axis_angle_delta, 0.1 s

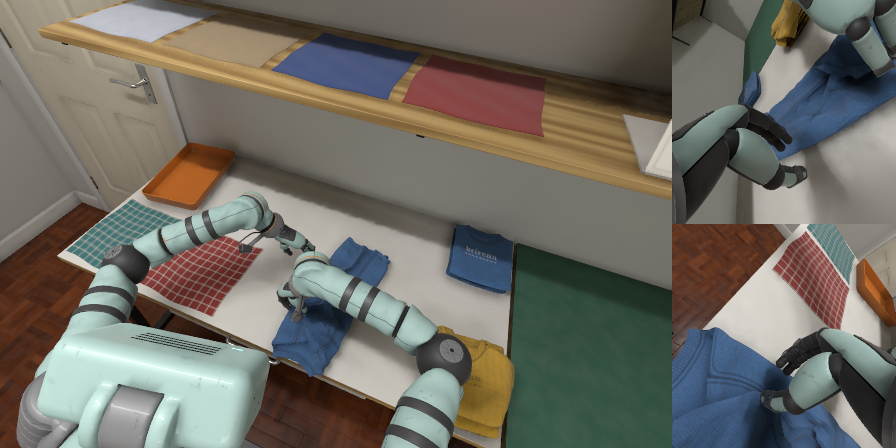R 490 47 867, 0 -26 -97, 21 94 -25, 32, tips 13 17 104, 17 61 105, 3 61 105. L 625 110 898, 22 0 -97, -22 98 -5, 30, tips 13 -18 104, 17 -61 105, 4 -61 105. Base. Camera 127 -168 1641, 64 22 -74, 38 -92 5

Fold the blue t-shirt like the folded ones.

right position: -0.4 -1.5 0.6; rotation: 0.24 -0.13 -0.96 5.5; thumb: 0.0 0.0 0.0; index: 0.0 0.0 0.0; middle: 0.0 0.0 0.0
left position: -2.3 -0.1 -0.1; rotation: -0.15 0.23 0.96 7.8; gripper: 3.0; thumb: 0.0 0.0 0.0; index: 0.0 0.0 0.0; middle: 0.0 -0.1 0.0
